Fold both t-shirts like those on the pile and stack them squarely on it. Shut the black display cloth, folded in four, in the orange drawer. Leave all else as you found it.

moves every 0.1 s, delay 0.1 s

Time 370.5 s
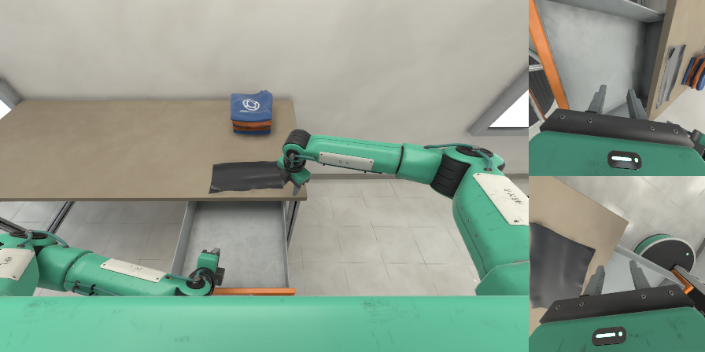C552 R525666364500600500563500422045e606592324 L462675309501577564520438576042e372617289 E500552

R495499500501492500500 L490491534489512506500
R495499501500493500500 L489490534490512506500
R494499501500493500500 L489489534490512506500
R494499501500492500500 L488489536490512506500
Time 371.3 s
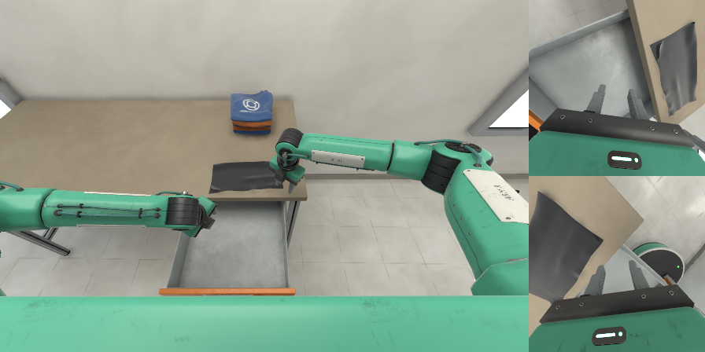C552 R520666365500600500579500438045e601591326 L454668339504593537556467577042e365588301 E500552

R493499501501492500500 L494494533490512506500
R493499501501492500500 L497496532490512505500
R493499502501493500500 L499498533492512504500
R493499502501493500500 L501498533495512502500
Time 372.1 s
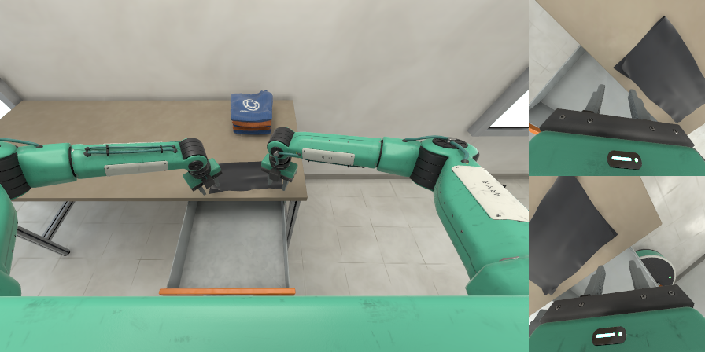C553 R513666368500600501590501457045e595590329 L452666368502599515581490557045e376579315 E500552

R491500504501493500500 L508500535496512501500e528499520
R491501504501493500500 L508500534496512501500
R490501503501492500500 L509500532496511501500
R490501503501492500500 L509499530496511501500
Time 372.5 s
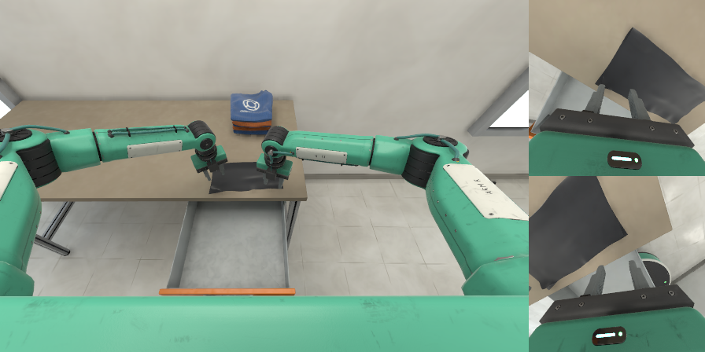C553 R509667369500600502594501467045e591590330 L455666383502600508590495542045e386579322 E500552

R490500504501493500500 L510499527497512501500
R489501504501493500500 L510500524497512501500
R488501503501492500500 L511500520496512501500
R488501503501492500500 L511500517496511501500
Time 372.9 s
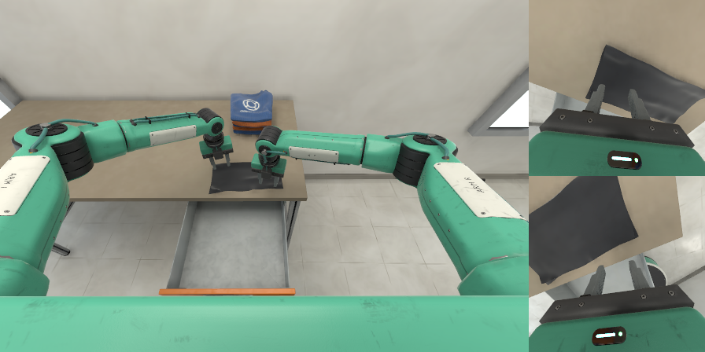C553 R505667371500600503597501478045e586590331 L459667395502600501596498527045e398581328 E500552

R488502503500493500500 L512500514497509501500
R488502503500494500500 L512501511499507501500
R486503503501495500500 L514502509500505500500
R485504503501496499500 L516504508500503500500
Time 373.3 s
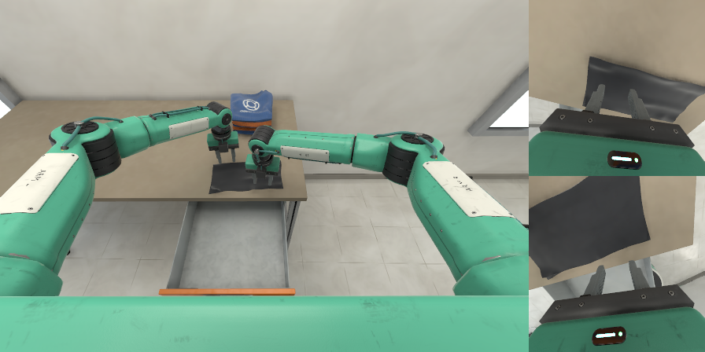C553 R499668373499600503599501488045e581591332 L463668401500600496599500513045e410583332 E500552

R483506503501495499500 L518506507500502500500
R484506503500495500500 L520508506500503500500e532506505
R484507503500495500500 L520508505501503500500
R484506503501496500500 L520507505501502500500
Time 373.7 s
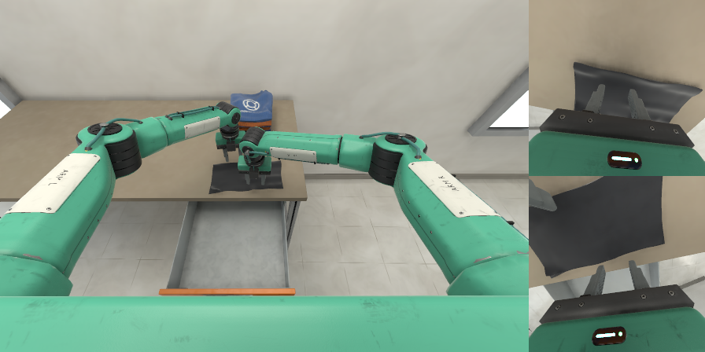C553 R493671375500600504600500495045e573592333 L471671405500600495600500508045e421585334 E500552

R485505503501496500500 L518507503500502500500
R487504502 L516506501500502500500
R490504501500498500500 L513505500
R492504501501498500500 L511504499500501500500
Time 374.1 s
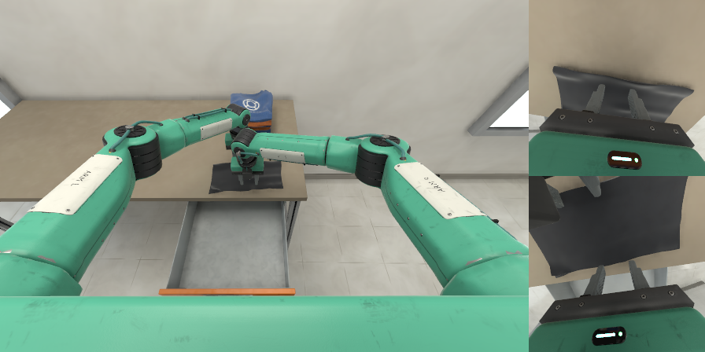C553 R486674376500600504600500500045e566593333 L478674407500600495600500505045e431587335 E500552

R494502500501498500500 L508503499500501500500
R496501500 L506502499501501500500
R498500500500499500500 L503500498
R499500499 L501499498
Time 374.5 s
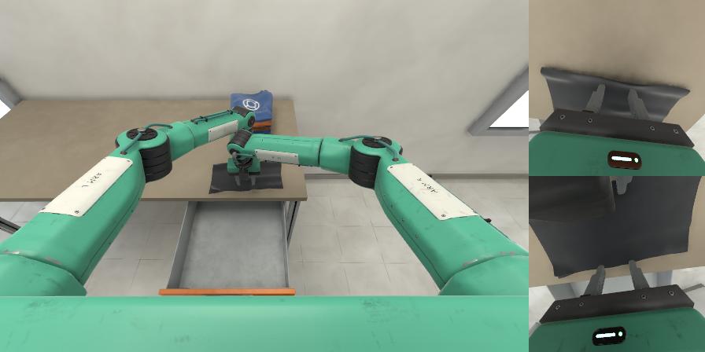C553 R483675377500600504600500503045e562594333 L482676407500600495600500504045e435589334 E500552

L500498499500500500500
hold
hold
hold
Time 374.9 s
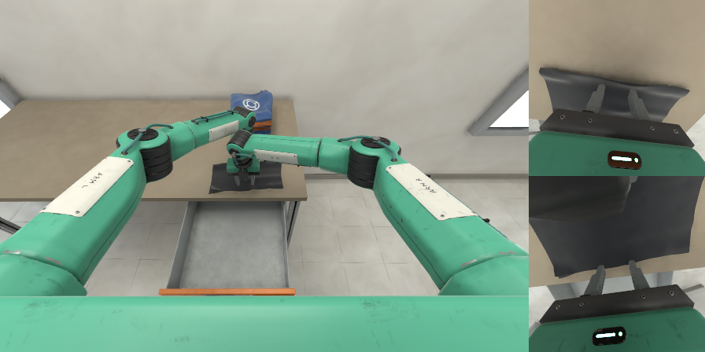C553 R483675377500600504600500504045e562594333 L482676407500600496600500504045e436589334 E500552

hold
hold
L500498497
hold
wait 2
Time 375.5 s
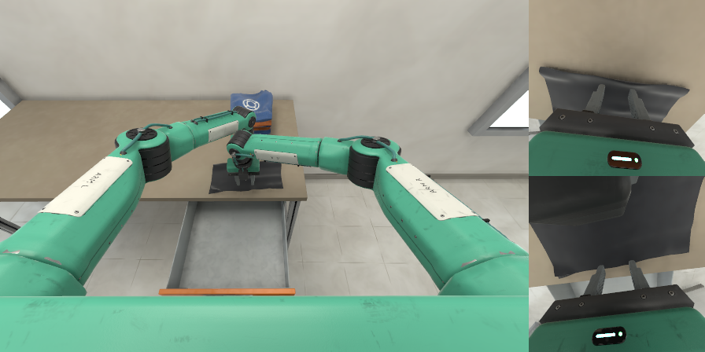C553 R483675377500600504600500504045e562594333 L482676407500600496600500504045e435589334 E500552

R500501499 L500501499
R500504500 L500503498
R500506500 L500505498500501500500
R500507501 L500506498
R500507501500501501500 L501507498
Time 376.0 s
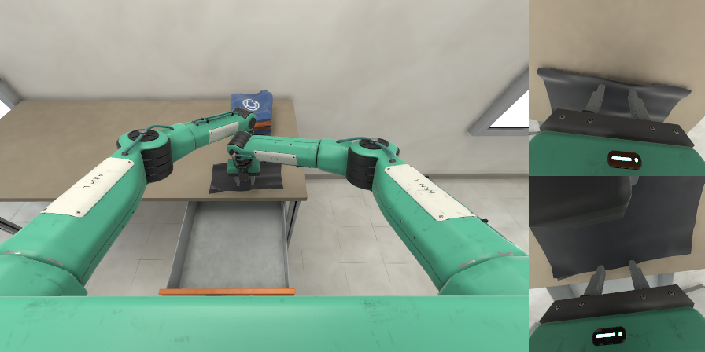C553 R483677378500600504600500503045e561595332 L482677407500600495600500504045e436590334 E500552

R501508501 L501507497
R501506501 L500506497
R500505500 L500505498501500500500
R500502499
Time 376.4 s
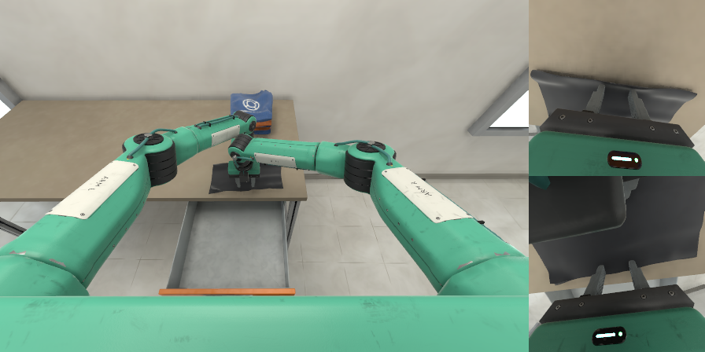C553 R483681378499600504600501503045e560597332 L482681407500600495600500503045e438592333 E500552

L500499498500500500497
R501499499
hold
hold
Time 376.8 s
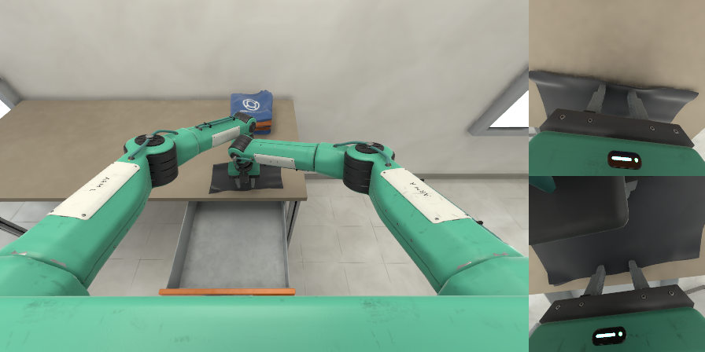C553 R483681379499600504600501503045e560597331 L482681407500600496600500503042e438593333 E500552

hold
R500500499 L500500498
R500502499 L500502498500500500503
R501504499 L500504498
R501505499 L500505498
R500504499 L500504498501500501497
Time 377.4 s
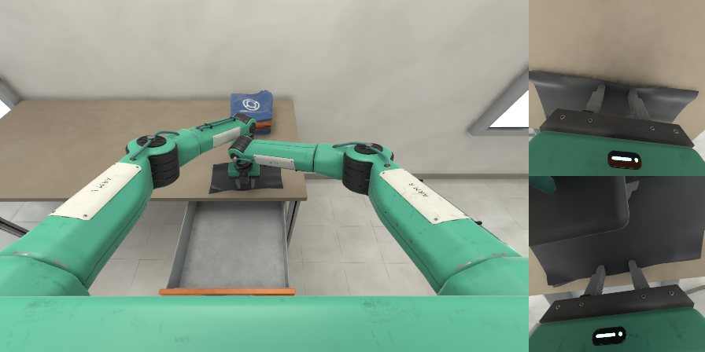C553 R483683379499600504600501503045e559598331 L482683407500600496600500503045e439593333 E500552

R500503499 L500503497
R500504499500500500497 L500503497500501500500
R500503499500500500508
L499502498
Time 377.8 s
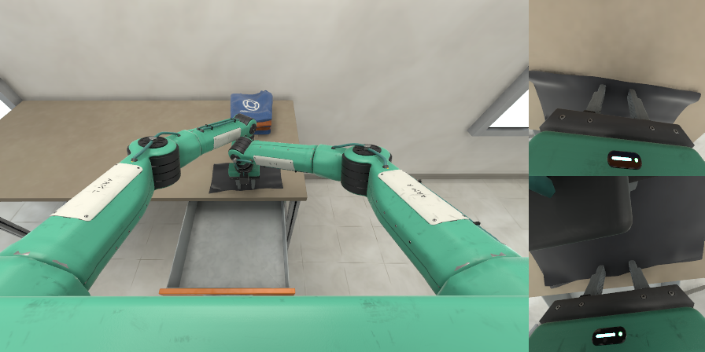C552 R483684379500600504600500503043e558598331 L482683407500600497600500502042e439594333 E500552

R500502499
R500502499500500501497 L500503498499500500497
L500502497500500500508
L500502497
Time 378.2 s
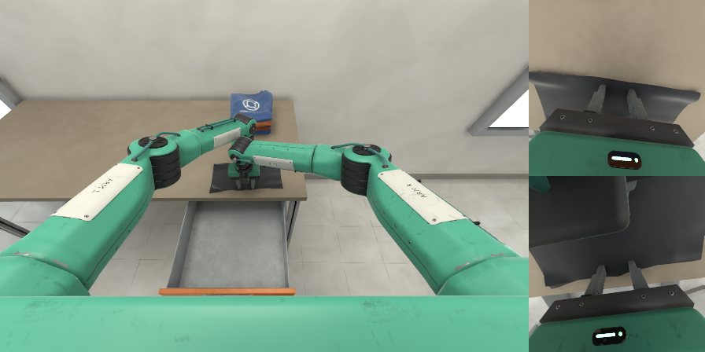C552 R483684379500600504600500503042e558598332 L482683408500600496600500502040e440594333 E500552

hold
R500502499500500500495 L499502498499500500496
hold
R499501499
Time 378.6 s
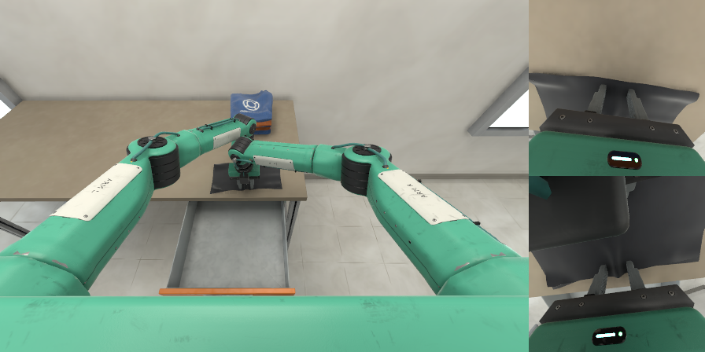C552 R483684379500600504600500503036e558598331 L482683407500600496600500502037e439594333 E500552

hold
R500502499500500501497 L500502497500500500497
R500502499 L500502497500500500497
hold
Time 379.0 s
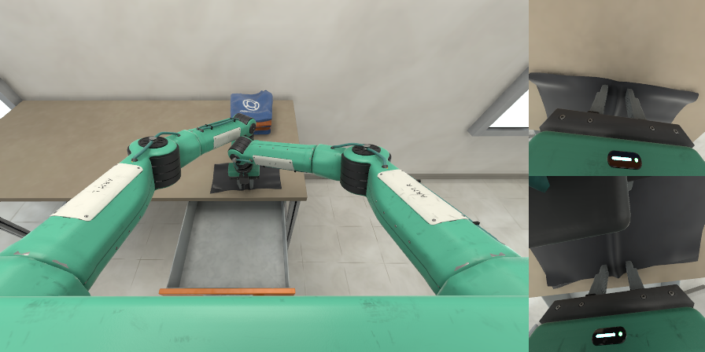C552 R483684379500600504600500503034e558598331 L482683407500600496600500502034e439594333 E500552

hold
R500502499500500500496 L500502498500500500495
hold
hold
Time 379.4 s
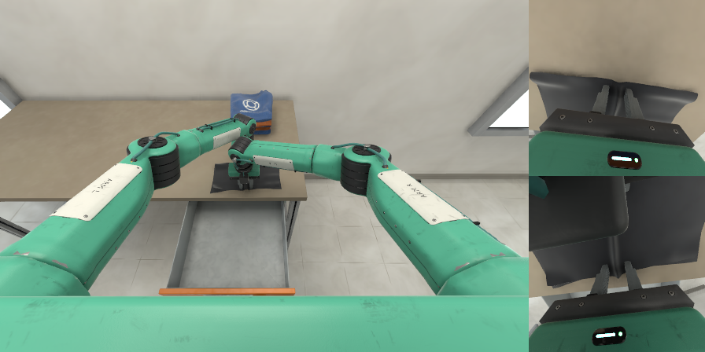C552 R483684379500600504600500502030e558598331 L482683407500600496600500502030e439594333 E500552

hold
R500502499500500501496 L500503497500500500496
hold
L500502498
hold
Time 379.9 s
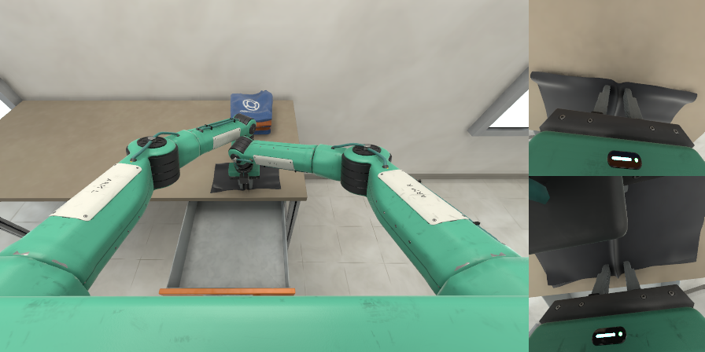C552 R483684379500600504600500502026e558598331 L482683407500600497600500502027e439594333 E500552

R500502499500500500496 L500502498499500500496
hold
L500502497
hold
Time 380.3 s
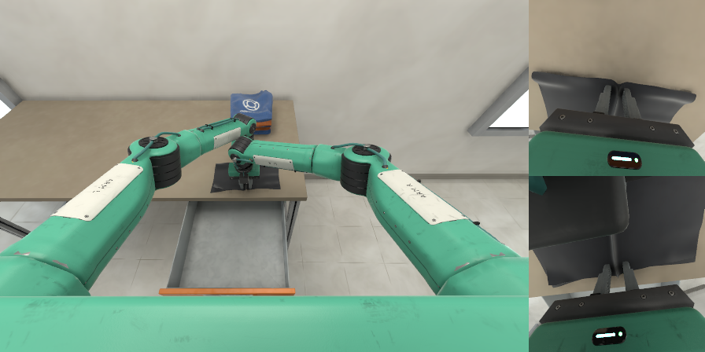C552 R483684379500600504600500502023e558598331 L482683407500600496600500502023e440594333 E500552

R500502499501500500496 L500503497500500500496
hold
L500502497
hold
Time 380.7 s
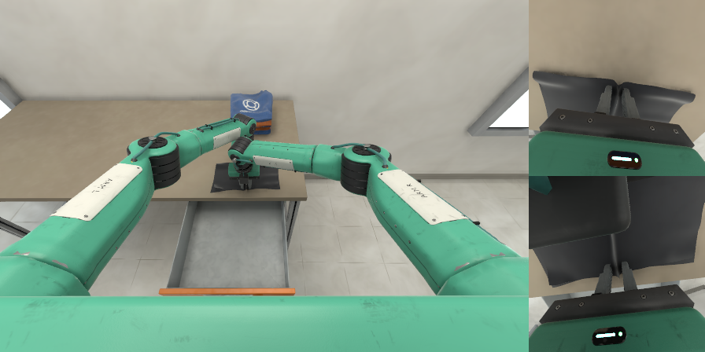C552 R483684379500600504600500502019e558598331 L482683407500600496600500502020e439594333 E500552

R500502499500500501496 L500502498500500500496
hold
hold
hold
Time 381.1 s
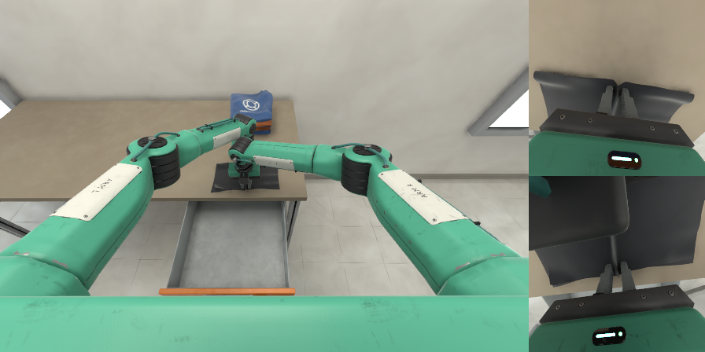C552 R483684379500600504600500502016e559598331 L482683407500600497600500502017e439594333 E500552

R500502499500500500496 L499503498499500500495
hold
L500502497
hold
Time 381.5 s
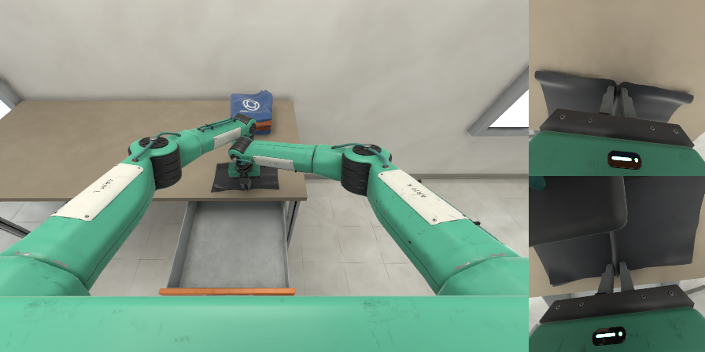C552 R483684379500600504600500502012e558598332 L482683408500600496600500502012e440594333 E500552

R500502499500500500494 L500502498500500501494
R500502499500500500494 L500503497500500501494
L499502497
hold
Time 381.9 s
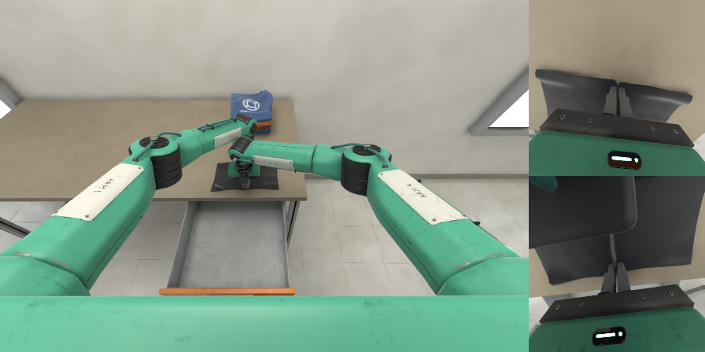C552 R483684379500600504600500502005e558598331 L483683407500600496600500502004e440594333 E500552

hold
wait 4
L499503498
hold
hold
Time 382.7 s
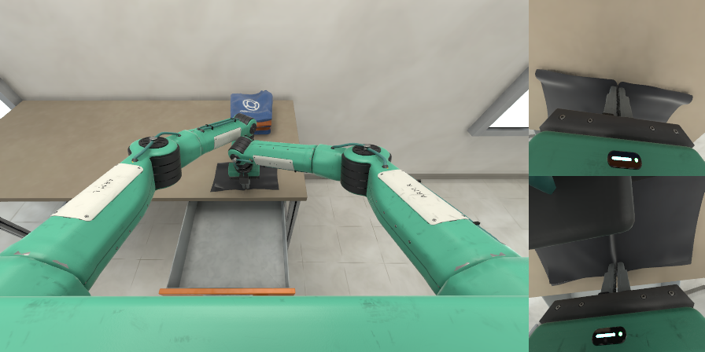C552 R483684379500600504600500502004e558598331 L482683407500600496600500502004e440594333 E500552

L499502498
hold
R500503499
hold
R501502499
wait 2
L499503497
hold
L499502498
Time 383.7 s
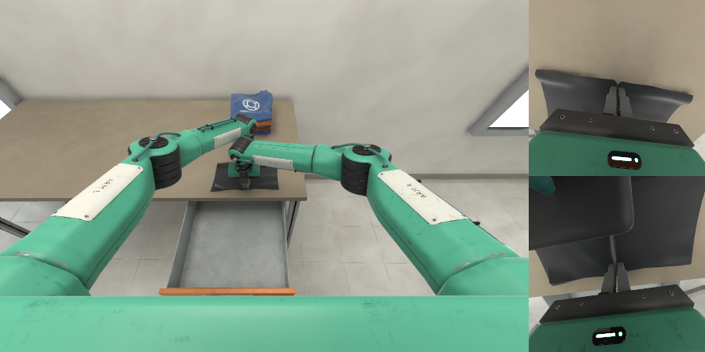C552 R483684379500600504600500502004e558598331 L482683407500600496600500502004e440594333 E500552

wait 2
R500503499
hold
R501502499
hold
L500503497
hold
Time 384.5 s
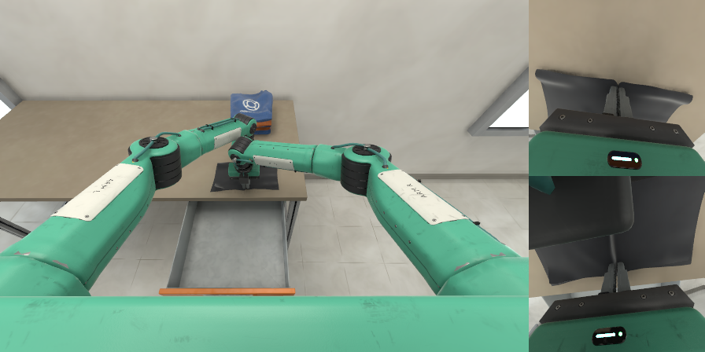C552 R483684379500600504600500502004e558598331 L482683407500600496600500502004e440594333 E500552

L499502498
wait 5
R500503499
hold
R501502499
hold
L500503497
hold
L499502498
hold
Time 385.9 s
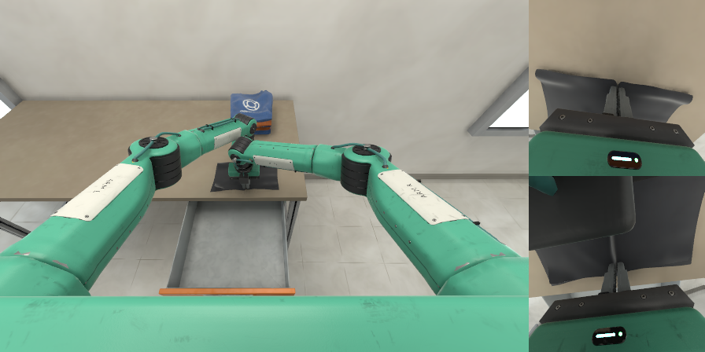C552 R483684379500600504600500502004e558598331 L482683407500600496600500502004e440594333 E500552

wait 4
R500503499
hold
R501502499
hold
L500503497
hold
L499502498
hold
hold
hold
R500500499 L499500497
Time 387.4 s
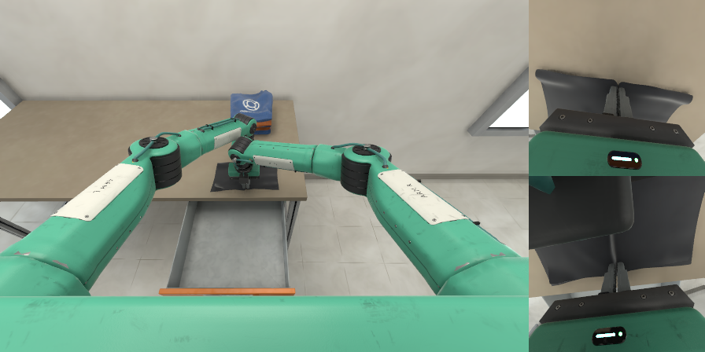C552 R483684379500600504600500502004e558598331 L482683407500600496600500502004e440594333 E500552

R500497499 L499497497
R501490498500500500495 L500490498
R501483498 L500484498499499500500
R501480498501500500500 L500480498499499499495
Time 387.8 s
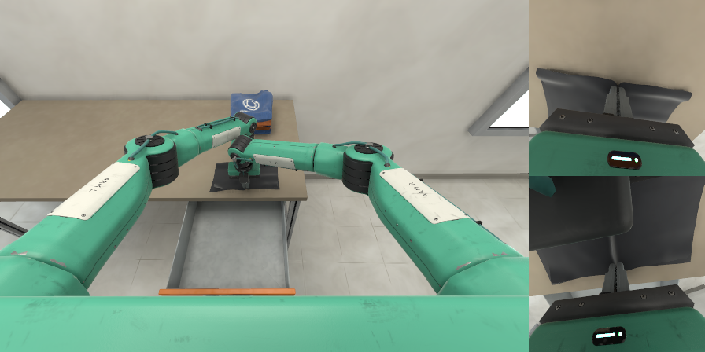C553 R483682378500600504600500502002e559597331 L482682406500600496600500502003e438593333 E500552

R501481498 L500480498
R500481499 L500481498
R499481498 L499482498
R500481499501499500500 L500481498499500500500
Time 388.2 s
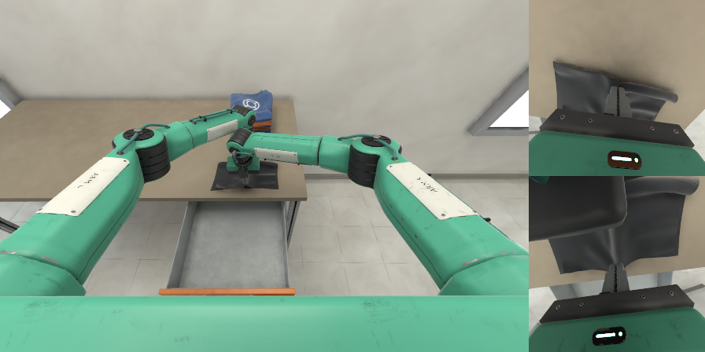C553 R483673378500600505600500502002e562593333 L482673407500600495600500503002e434589334 E500552

R501481499 L500481498
R501486498 L500486498
R501491498 L500491499
R500495499
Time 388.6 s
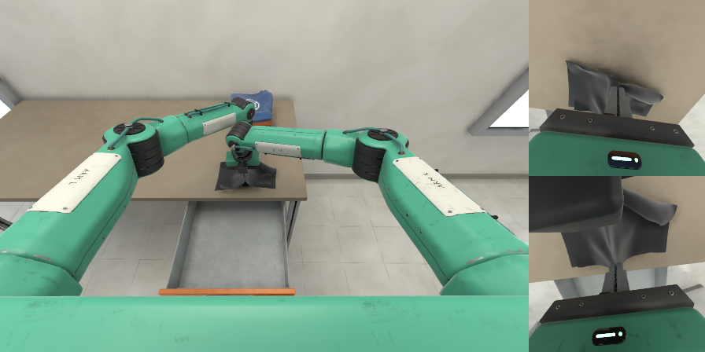C553 R483667378500600506600500503002e564589334 L482667406501600494600500503002e431586335 E500552

hold
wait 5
R501499498
hold
hold
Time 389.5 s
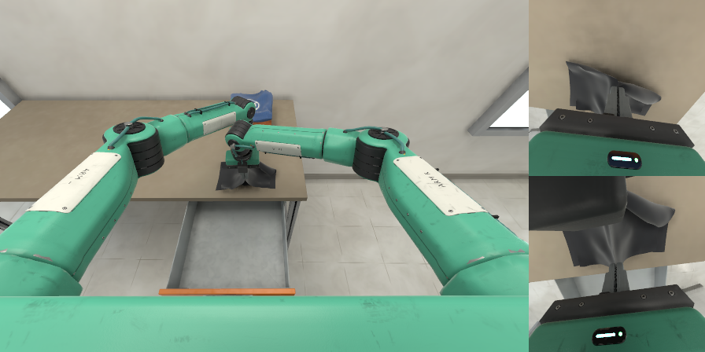C553 R483666378500600506600500503002e564589334 L482667406501600494600500503002e431586335 E500552

R500499498
hold
R500501498 L500500499
R500502499 L500501499
R500505499 L500504499
R500507499 L500506499
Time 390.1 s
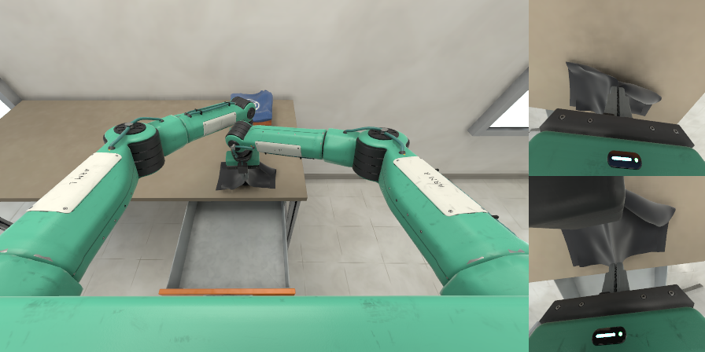C553 R483667378500600506600500503002e564589334 L482667406501600494600500503002e431586335 E500552

R500509499 L500509499
R500510499 L500510499
R500511499 L500511499
R501511499 L500511499
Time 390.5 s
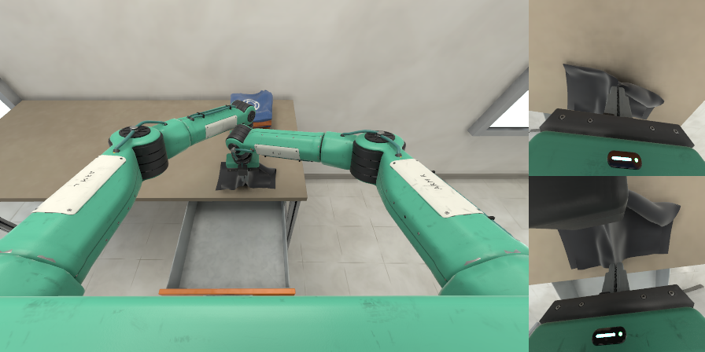C553 R483670378500600506600500503002e563591334 L482670407501600494600500503002e433588335 E500552

R501511499501501500500 L501510499
R500511499 L500510499
R500511499 L500511499
R500511499 L500511499
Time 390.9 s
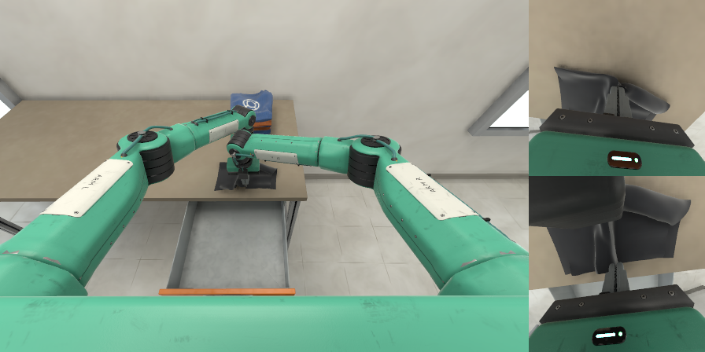C553 R483676378500600506600500502002e561594333 L482676407501600494600500503002e436591334 E500552

R500510499 L501509499
R500508499 L500507499
R500505499 L500505499
R500503498 L500503498
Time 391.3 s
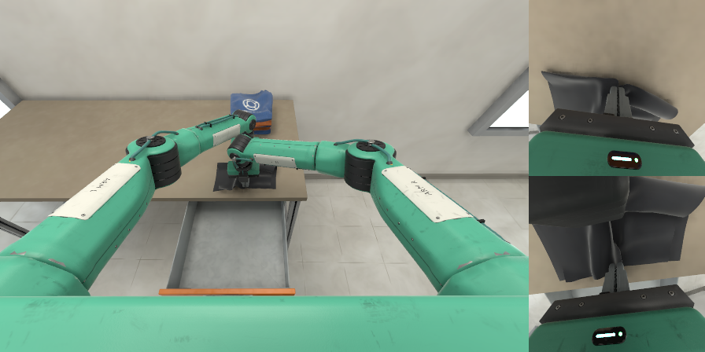C553 R483681379500600506600500502002e560596332 L482680407500600494600500503002e439593333 E500552

L500502498
L499502499500500501500
hold
L499502498
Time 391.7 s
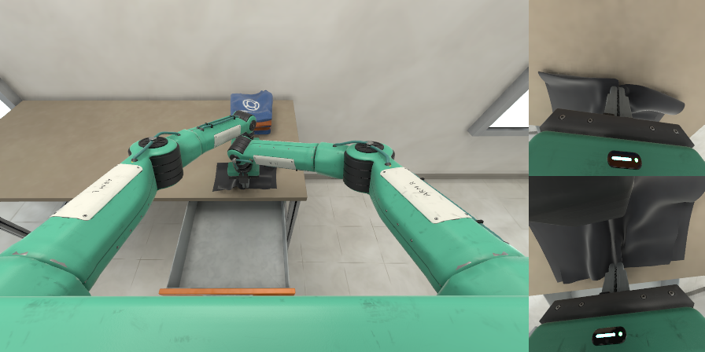C553 R483682379500600507600500502002e559596332 L482681407501600494600500503002e441594333 E500552

hold
hold
hold
hold
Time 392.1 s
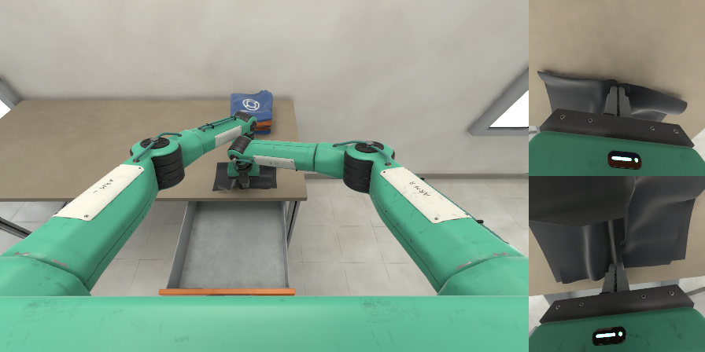C553 R483682379500600506600500502002e560596331 L482682407500600493600500503002e441594333 E500552

R501499499500500500510 L500498499500500500510
R501499499500500500504 L500498499500500500504
R501499499500500500507 L500498499501500500503
hold
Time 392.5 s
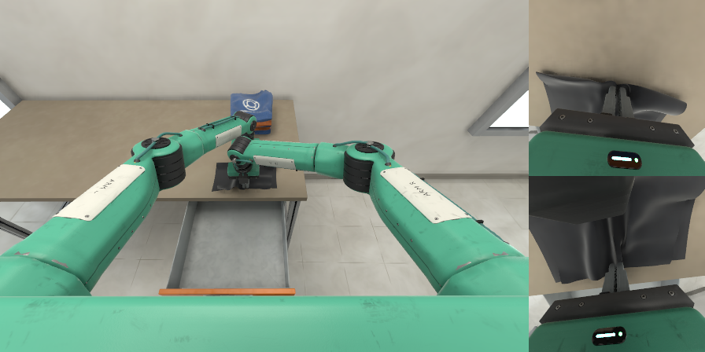C553 R483682378500600506600500502002e560596332 L482682407500600493600500503003e442594333 E500552

R501498499500500500514 L499498498500500500509
R501497499
R501497499500500500515 L500497498500500500509
R501497499 L500496498e503496500
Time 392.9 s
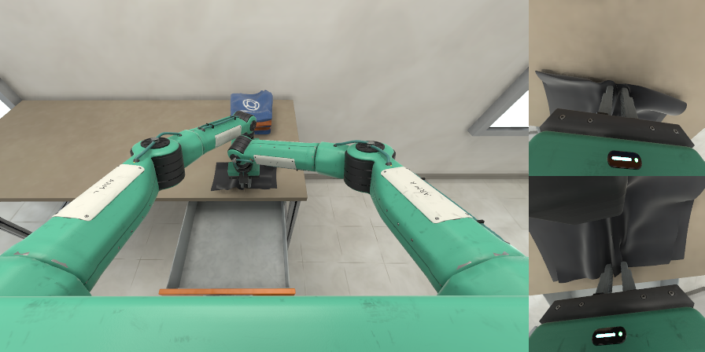C553 R483681379500600506600500503024e560596332 L482681407500600494600500503024e441594333 E500552

R500496499499500500505 L499495498501500499506
R500494499 L499494498
R500493499500500500503 L499493498500500500503
R500490499 L500490498
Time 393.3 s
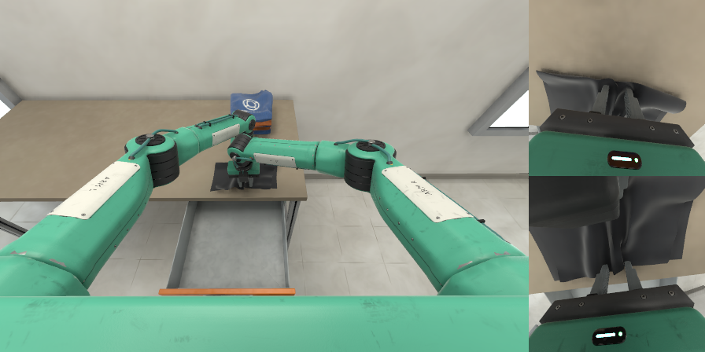C553 R483680378500600505600500503033e560596332 L482680407501600494600499503034e439592333 E500552

R499488499500500500503 L499487498500501500503
R498486498 L497485498
R497486497500500500504 L497486498500500500503
R497487498 L497487498
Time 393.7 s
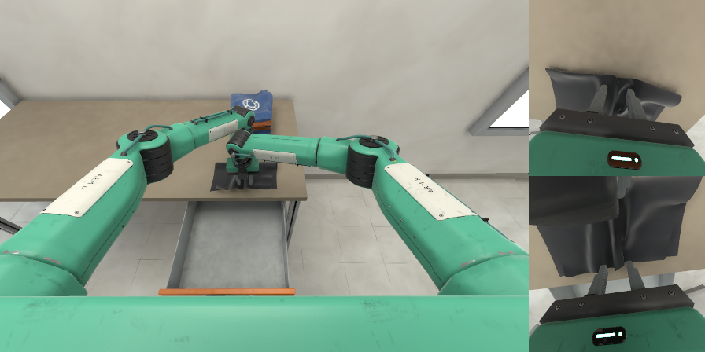C553 R482676378500600505600500502036e561593333 L481676407500600494600500502037e435590334 E500552

R496490498500501500500 L497489498
R495493498 L495492498500501500500
R492496498500500500503 L493496498500501500504
R489498498500500500500 L489498498
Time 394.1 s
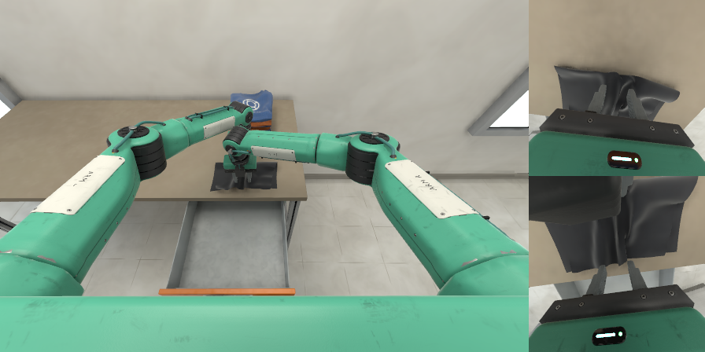C553 R480671378500600505600500502043e560591333 L479671407500600494600500501044e432588335 E500552

R485498498 L485498498
R482498498 L482498497
R480499498500500500504 L480498497501500500503
R479499497 L480499497e487498499
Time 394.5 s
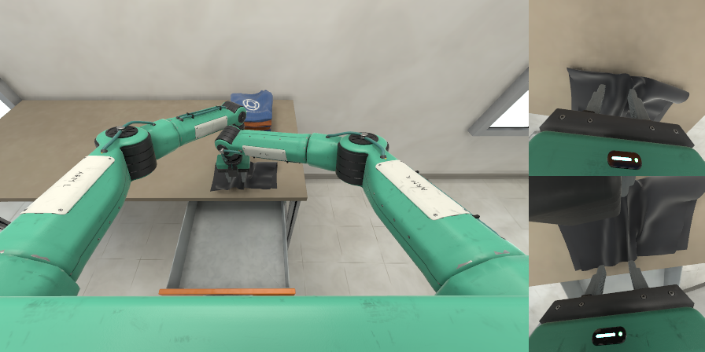C553 R474671378500600505600500502047e554591333 L473671407500600495600500501047e426587334 E500552

R481498497500501500500 L480499498
R483498498 L483498498
R486499498 L486499498500501500500
R488500498 L488500498
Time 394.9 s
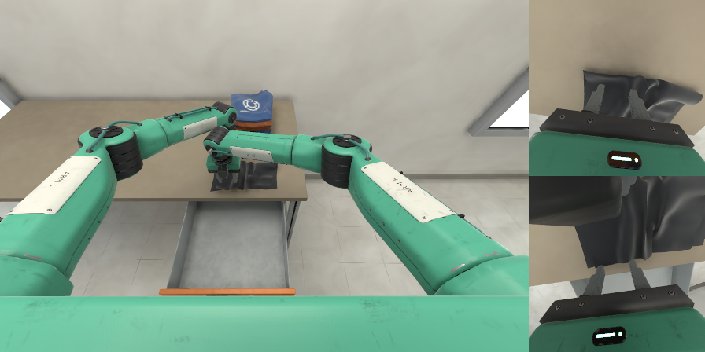C553 R467671377500600505600500501047e546592332 L466671407500600495600500501047e419587333 E500552

R490501499500500500503 L490501498500500500503
R491503498 L492503498
R493504498 L492504498
R494505499501500501500 L493505498
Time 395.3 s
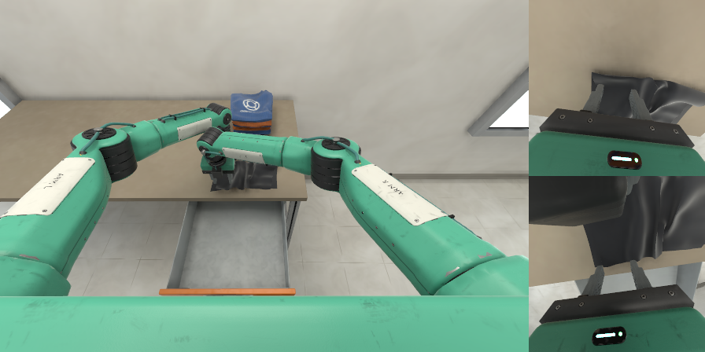C553 R461673377501600505600499501050e540592330 L461673406501600495600499501050e416587332 E500552

R494506499 L494505499500501500500
R496506499500501500500 L496505499
R497504498 L498504498
R499502498 L499503498
